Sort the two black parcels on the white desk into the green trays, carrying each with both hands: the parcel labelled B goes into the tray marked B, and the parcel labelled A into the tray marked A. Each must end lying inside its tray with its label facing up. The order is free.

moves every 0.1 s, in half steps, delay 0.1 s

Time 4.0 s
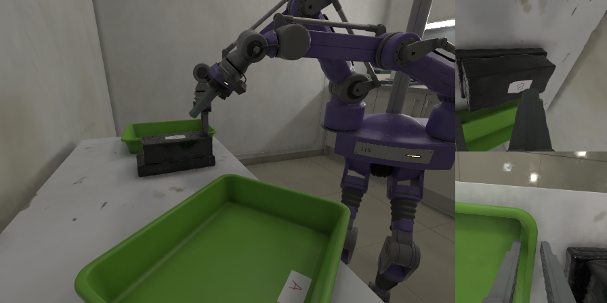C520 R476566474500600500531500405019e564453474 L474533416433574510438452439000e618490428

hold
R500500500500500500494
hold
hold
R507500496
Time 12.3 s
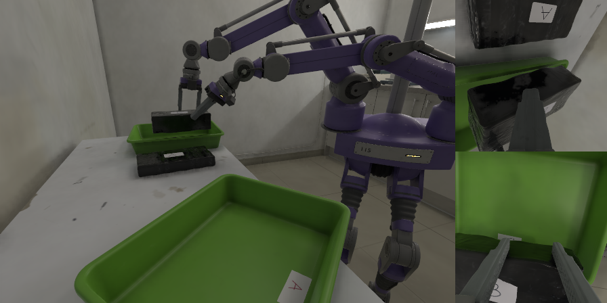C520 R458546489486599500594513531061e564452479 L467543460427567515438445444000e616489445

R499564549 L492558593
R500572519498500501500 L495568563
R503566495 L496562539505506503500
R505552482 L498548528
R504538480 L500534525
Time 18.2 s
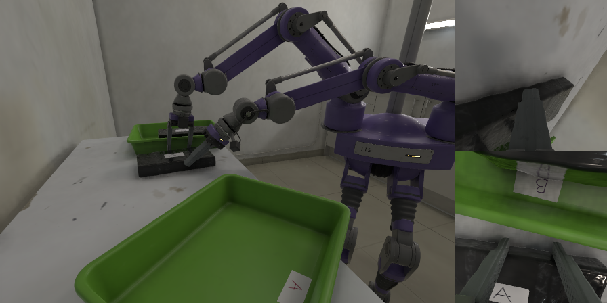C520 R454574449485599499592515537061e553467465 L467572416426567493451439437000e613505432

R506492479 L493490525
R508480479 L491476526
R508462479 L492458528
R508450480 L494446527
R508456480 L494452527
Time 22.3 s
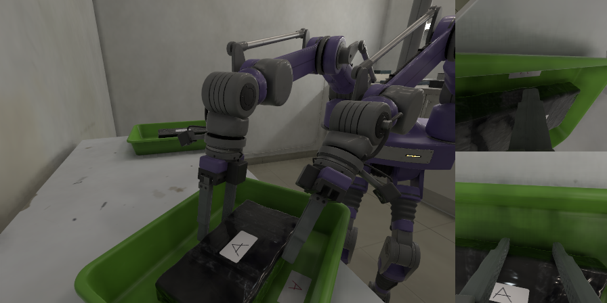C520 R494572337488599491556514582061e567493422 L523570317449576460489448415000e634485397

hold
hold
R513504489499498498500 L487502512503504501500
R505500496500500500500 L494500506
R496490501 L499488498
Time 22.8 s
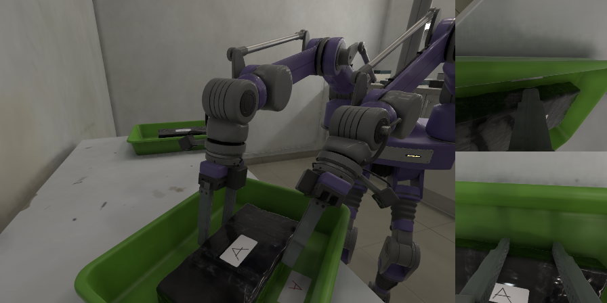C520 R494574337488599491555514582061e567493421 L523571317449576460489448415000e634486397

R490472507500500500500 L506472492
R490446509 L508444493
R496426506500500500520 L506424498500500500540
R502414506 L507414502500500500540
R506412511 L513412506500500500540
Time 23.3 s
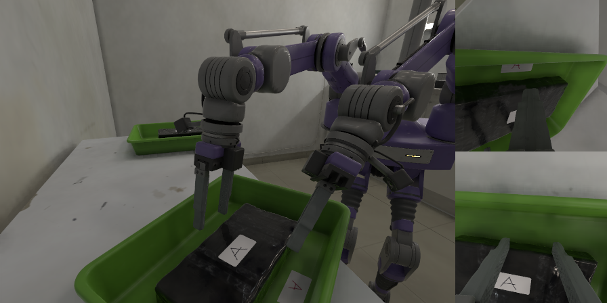C520 R492563338488599491555514582061e567490423 L524560316448576461488449415000e637480397

R512418524 L529420512500500500540
R517428534 L539432517500500500540
R518444536 L541446516501500502540
R514458531 L535460516500500500539
R509474522 L525474511
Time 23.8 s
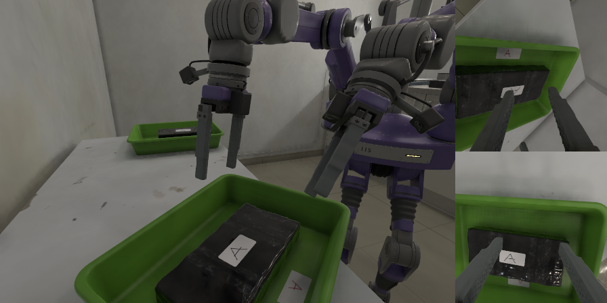C520 R496543345487599491555515582080e572474429 L531540320448576461489449415055e645465402

R505484515 L514484506500500500500
R502492508 L507492502
hold
hold
hold
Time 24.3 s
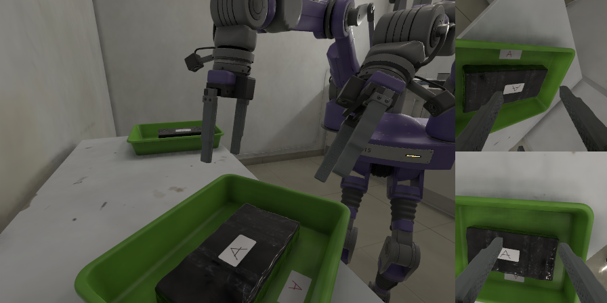C520 R497539349488599491555514582080e574468432 L535536321448576461489449415080e649460404

hold
hold
hold
hold
hold
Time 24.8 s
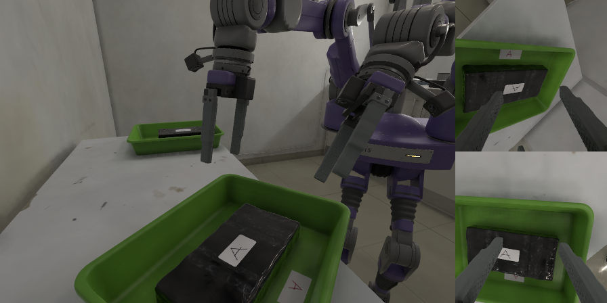C520 R497539349488599491555514582080e574468432 L535536321448576461489449415080e649460404

hold
hold
hold
hold
hold
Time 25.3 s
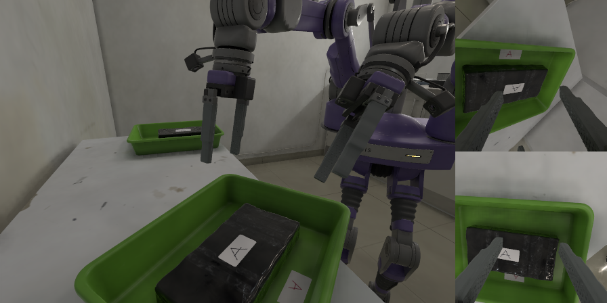C520 R497539349488599491555514582080e574468432 L535536321448576461489449415080e649460404

done
